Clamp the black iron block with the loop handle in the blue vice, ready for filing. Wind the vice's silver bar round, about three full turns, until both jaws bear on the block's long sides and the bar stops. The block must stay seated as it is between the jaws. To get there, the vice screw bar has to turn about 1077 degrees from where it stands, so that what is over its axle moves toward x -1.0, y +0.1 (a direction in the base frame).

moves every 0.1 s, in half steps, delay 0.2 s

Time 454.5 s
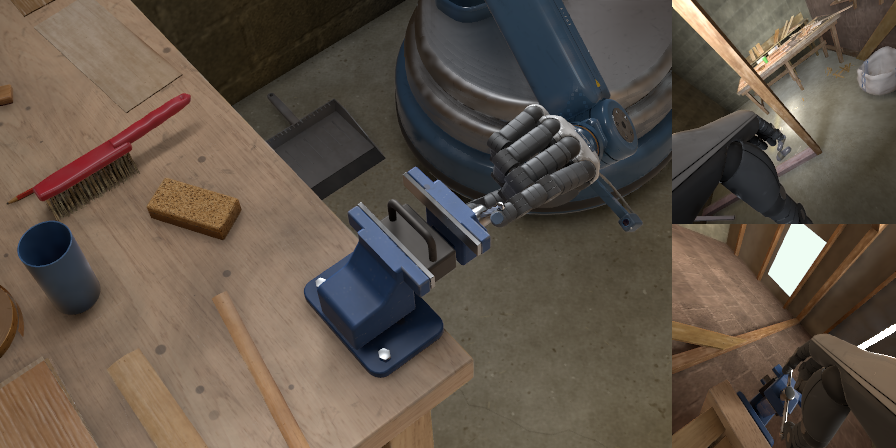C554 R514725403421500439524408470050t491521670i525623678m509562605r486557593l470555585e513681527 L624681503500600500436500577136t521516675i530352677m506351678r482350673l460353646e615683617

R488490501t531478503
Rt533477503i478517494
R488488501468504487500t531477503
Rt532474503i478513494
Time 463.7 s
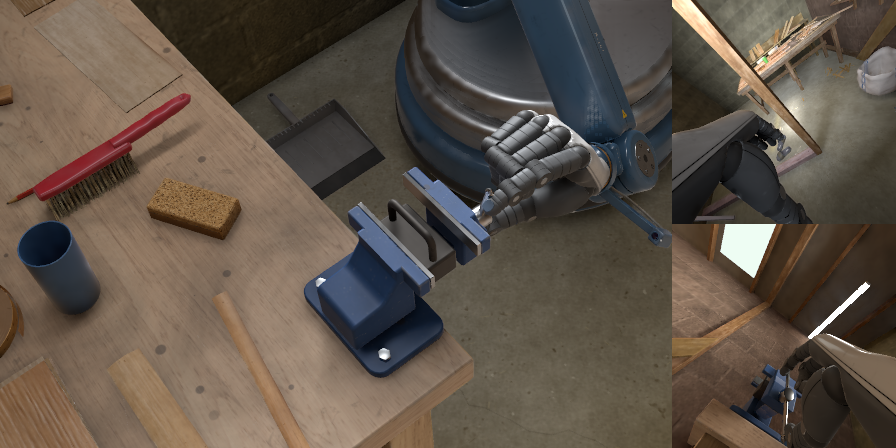C554 R515723402421497438505400498048t488520670i529616679m509562605r486557593l470555585e527677513 L624681503500600500436500577136t521516675i530352677m506351678r482350673l460353646e615683617

R483492508500508504500t534477503i480501496
R487486505499506506500t526476501i483497497e504500496
R485494510499504508500t528481501i484501497e502500500 L498498502
R481500514501502508500t523485501i488504498 L500498504
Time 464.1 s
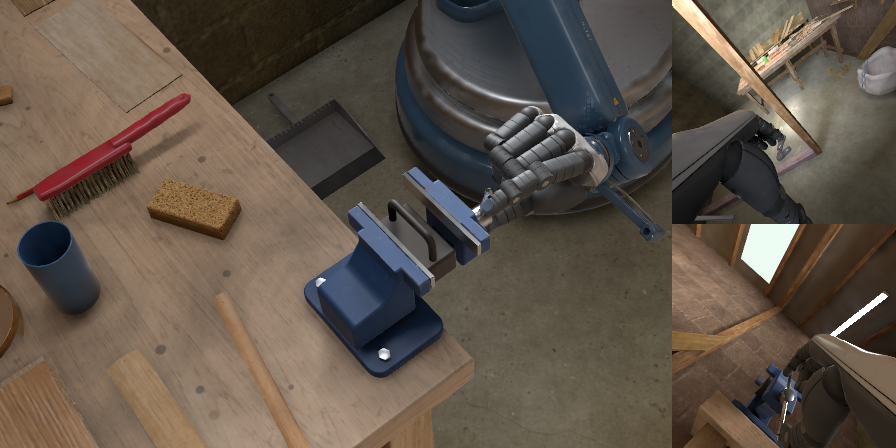C554 R515723402420499440513402484054t495514672i520617678m509562605r486557593l470555585e521679519 L625681503500600501436500577136t521516675i530352677m506351678r482350673l460353646e615683617

R483498514501498508500t519486501i488505498
R483498512503498510500t517486501i489505498
R485498512507498511500t514487500i489506498 L498498502
R491498509511498511500t512488500i490507498 L500498502
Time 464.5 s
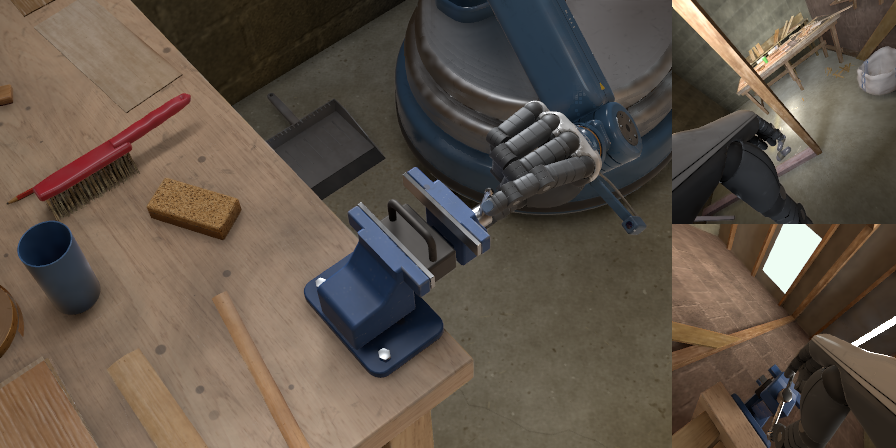C554 R514722403420498441523407471057t509511673i518617677m509562605r486557593l470555585e514681526 L624681503500600500436500577136t521516675i530352677m506351678r482350673l460353646e615683617

R493496507511498513500t507493499
R495492507514500515500t501500500i492503498
R497492506518500516500t500509503i493501499 L500500504
R501494506520498514500t501512503i494499499
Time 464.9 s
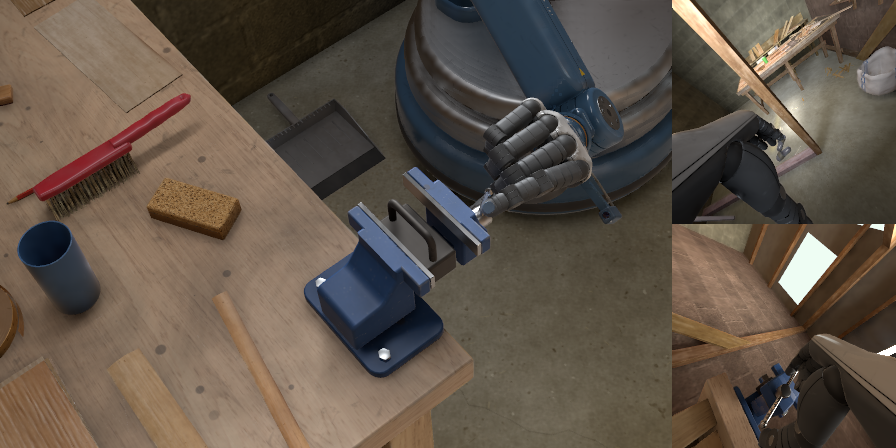C554 R512723404420497440533414460073t521499673i517625677m509562605r486557593l470555585e506681532 L624681503500600501436500577136t521516675i530352677m506351678r482350673l460353646e615683617

R511496511515498510500t501510503i501497501
R522498520511498509500t504505501i503496501
R531498525511500509500t500502501i504496501 L500498502
R529498525513500511500t499501500e501504530
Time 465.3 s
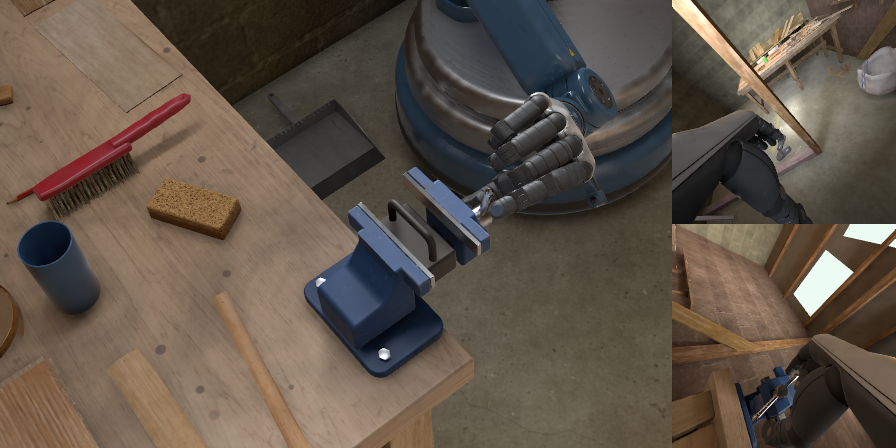C554 R513722406420497440541424450061t522511676i517624678m509562605r486557593l470555585e500681537 L624681503500600501436500577136t521516675i530352677m506351678r482350673l460353646e615683617

R522496518520498514500e491502533
R509498511526498519500
R503496506528498521500
R500498504531498523500
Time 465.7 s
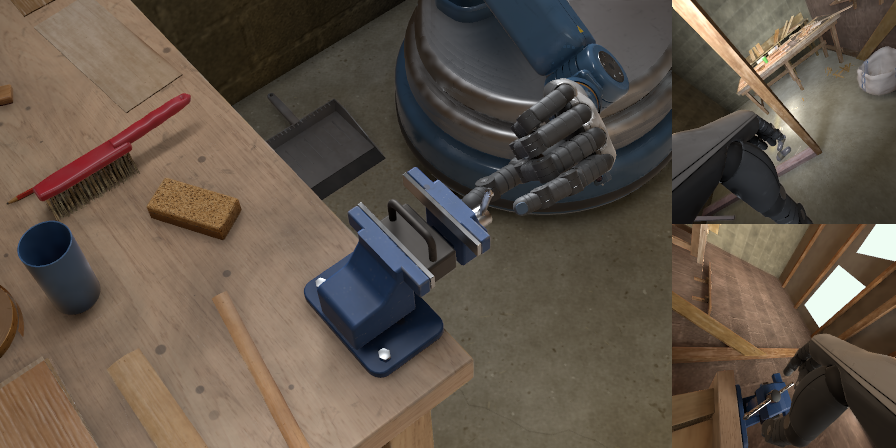C554 R519722410421498439547435441058t522512677i521621678m509562605r486557593l470555585e499682544 L624681503500600501436500577136t521516675i530352677m506351678r482350673l460353646e615683617

R498496502531500523500
R498496502530500521500
R500496502530498521500
R500496502528498521500
